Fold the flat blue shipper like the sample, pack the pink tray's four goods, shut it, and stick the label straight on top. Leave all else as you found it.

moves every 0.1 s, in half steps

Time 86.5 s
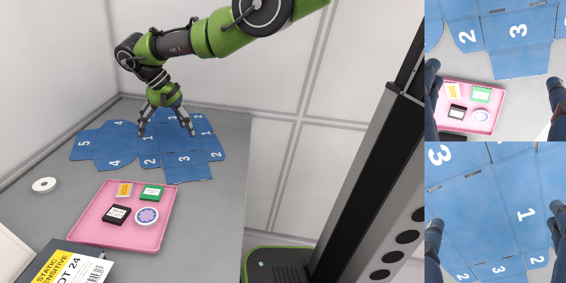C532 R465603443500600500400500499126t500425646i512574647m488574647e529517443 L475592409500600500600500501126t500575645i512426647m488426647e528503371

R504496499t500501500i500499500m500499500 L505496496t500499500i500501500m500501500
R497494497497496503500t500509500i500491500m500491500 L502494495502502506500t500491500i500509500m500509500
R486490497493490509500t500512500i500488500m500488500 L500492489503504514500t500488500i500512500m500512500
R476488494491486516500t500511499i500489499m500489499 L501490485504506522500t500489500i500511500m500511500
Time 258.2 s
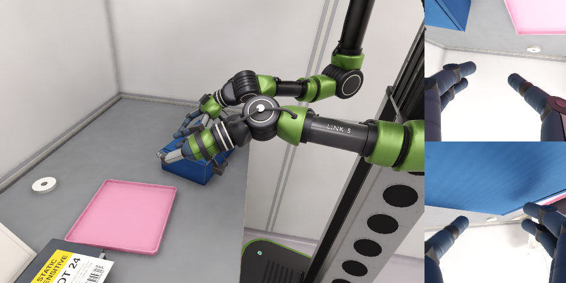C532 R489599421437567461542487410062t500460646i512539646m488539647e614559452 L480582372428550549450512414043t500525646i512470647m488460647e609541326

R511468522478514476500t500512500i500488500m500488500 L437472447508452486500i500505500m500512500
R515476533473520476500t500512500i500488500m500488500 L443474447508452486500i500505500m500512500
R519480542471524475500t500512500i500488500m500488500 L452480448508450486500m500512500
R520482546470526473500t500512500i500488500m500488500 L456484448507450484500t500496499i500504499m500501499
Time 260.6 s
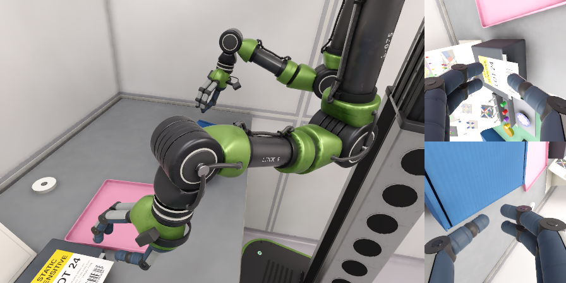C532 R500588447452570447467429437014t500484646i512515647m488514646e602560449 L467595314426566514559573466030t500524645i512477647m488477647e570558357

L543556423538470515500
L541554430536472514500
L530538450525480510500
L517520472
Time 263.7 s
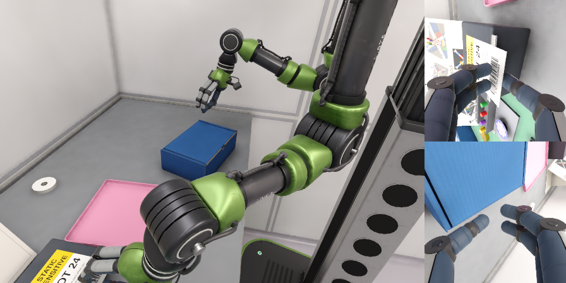C532 R500588447452570447467429437014t500484646i512515647m488514646e602560449 L461606307420558515557582490007t500513645i512488647m488489647e564559354

Lt500496500i500505500m500505500
Lt500496500i500505500m500505500
Lt500495500i500505500m500505500
Lt500498499i500502499m500503499
Lt500494497i500504497m500505497
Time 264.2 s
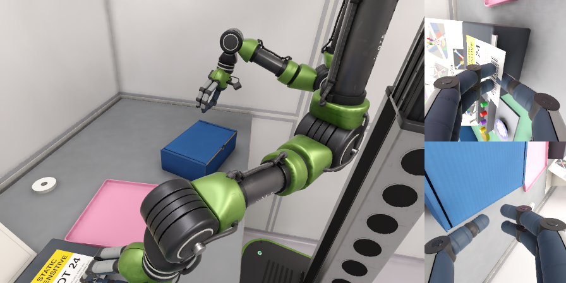C532 R500587447452570447467429437014t500484646i512515647m488514646e602560449 L461606307419557515557582490001t500510646i512492647m488492648e564559354

Lt500491495i500507496m500508496
Lt500491495
Lt500491496i500508497m500509496
hold
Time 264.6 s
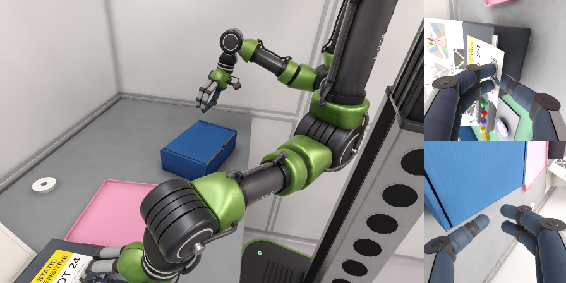C532 R500588447452570447467429437014t500484646i512515647m488514646e602560449 L461605307419557515556582490000t500508644i512492646m488492647e564559354

hold
L498482501m500509496
L494464502
L490446502
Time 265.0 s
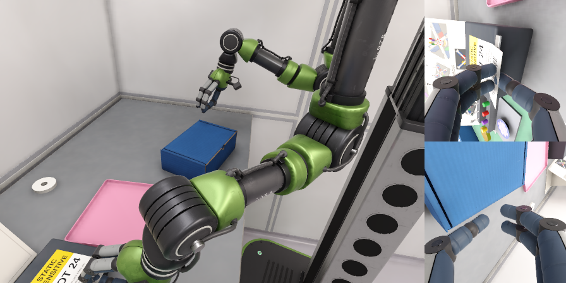C532 R500587447452570447467429437014t500484646i512515647m488514646e603560449 L460604307419557515556582490000t500507644i512493646m488493647e563559354

L490440502
L490438502
L491438504
L488438502
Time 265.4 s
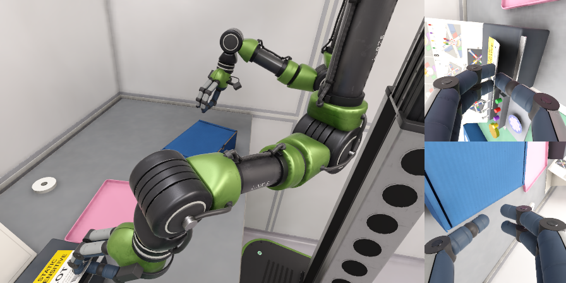C532 R501587447452570447467429437014t500484646i512515647m488514646e603560449 L458594308420558515557582490000t500507644i512494646m488494646e562560353

L486440508
L484452530
L484466558502502499500
L482480593501506497500
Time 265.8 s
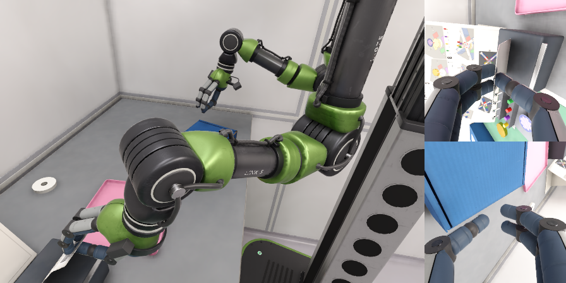C532 R500588447452570447467430437014t500484646i512515647m488514646e602560449 L455586312420558515557582490000t500507644i512494646m488494646e560560351

L482492619500508496500
L482500636500510496500
L484502641500508496500
L491502643500510496500
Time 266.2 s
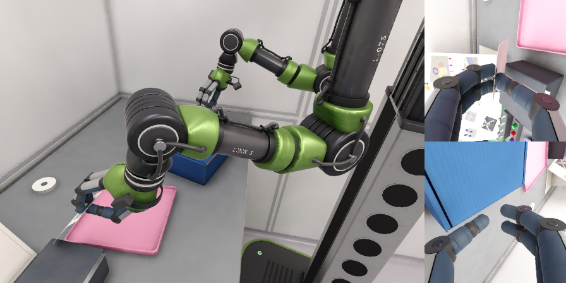C532 R501587447452570447467429437014t500484646i512515647m488514646e603560449 L452585332422560518559580487000t500507644i512494646m488494646e564559351

L500502644500510496500
L510502642499510498500
L519500643499510498500
L529500641499510498500
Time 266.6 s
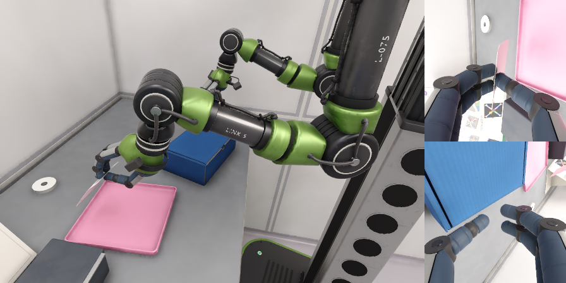C532 R500587447452570447467430437014t500484646i512515647m488514646e603560449 L452586355424562521560579484000t500507644i512494646m488494646e568559349

L537500640499510498500
L546498634500510500500
L553496632500510500500
L563496628501510502500
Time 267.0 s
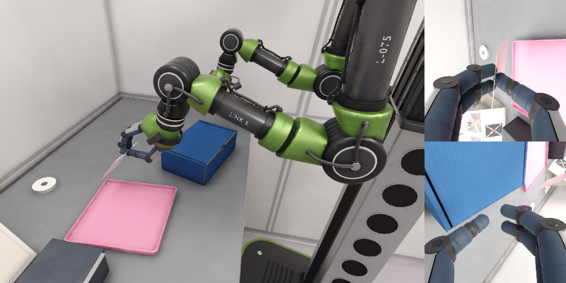C532 R501587447452570447467429437014t500484646i512515647m488514646e603560449 L458586378426562524559578480000t500507644i512494646m488494646e570559345

L572496624501510502500
L581494619501510502500t500494497i500508496m500508496
L587492614501512502500
L595492607501512504500
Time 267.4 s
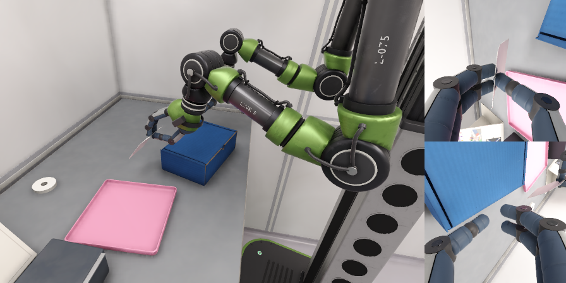C532 R501587447452570447467429437014t500484646i512515647m488514646e603560449 L469585396426562527558579477000t500507644i512494646m488494646e570558339

L604492601503512503500
L611492592504510505500
L615490586506510504500
L619488580506512504500
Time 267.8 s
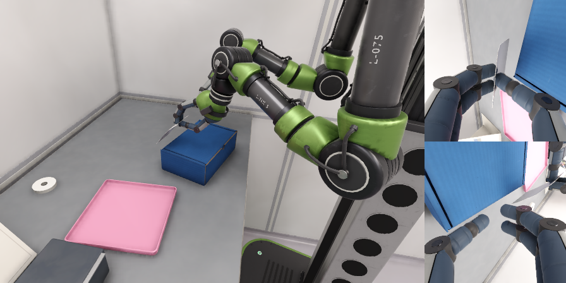C532 R501587447452570447467429437014t500484646i512515647m488514646e603560449 L487584414426559532554580475000t500507644i512494646m488494646e568558333

L617488575506512504500
L587492552
hold
L519498510
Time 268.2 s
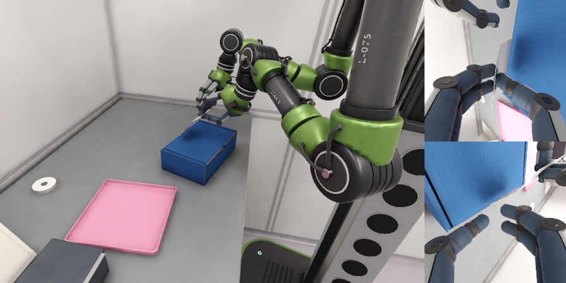C532 R501587447452570447467429437014t500484646i512515647m488514646e602560449 L502582424427557537551582474000t500507644i512494646m488494646e564558330

hold
hold
hold
hold
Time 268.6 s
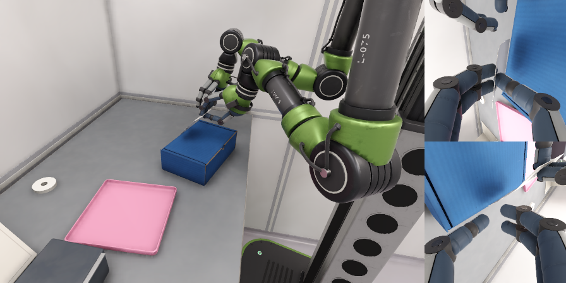C532 R500587447452570447467429437014t500484646i512515647m488514646e602560449 L503582424427557537551582474000t500507644i512494646m488494646e563558330

hold
L499500498
hold
hold
hold
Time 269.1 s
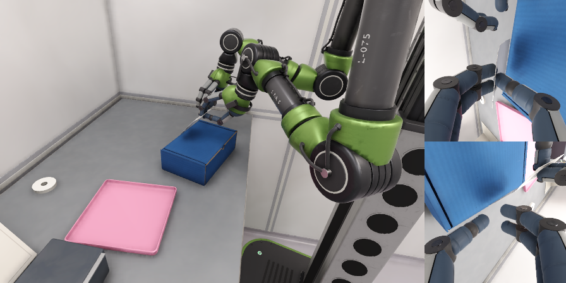C532 R500587447452570447467429437014t500484646i512515647m488514646e602560449 L503583424427557538551582474000t500507644i512494646m488494646e564558330

L507520497
L510538494
L518552491497500497500t500494498
R500500496 L523550487496500495500
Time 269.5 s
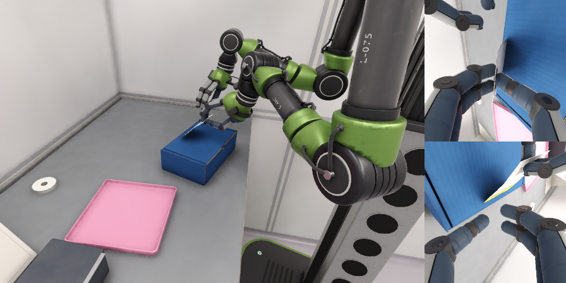C532 R501587447452570447467429437014t500484646i512515647m488514646e602560449 L504588423427558537552581474000t500507644i512494646m488494646e564557328

R491510476 L525548486495500493500
R477520453 L525544486497500493500
R468528435 L522542489496500491500
R465530428 L520538490496500491500
